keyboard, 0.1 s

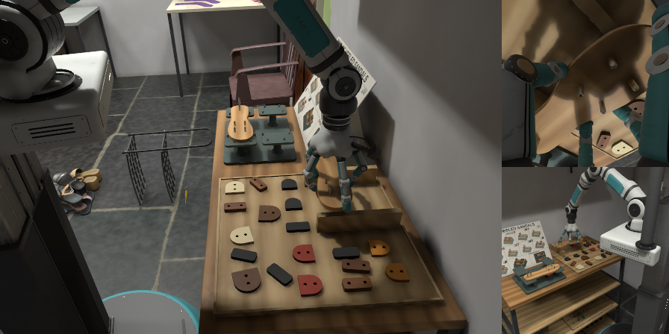R 168 542 727, 0 100 0, -99 0 16, 72, tips 0 -44 146, 99 -32 140, 25 37 146, -25 35 146, -93 -30 143. Base. Camera 1442, -2 56 83, 100 4 0

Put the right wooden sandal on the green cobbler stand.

> x15 index 1 -1 -1 little 1 0 0
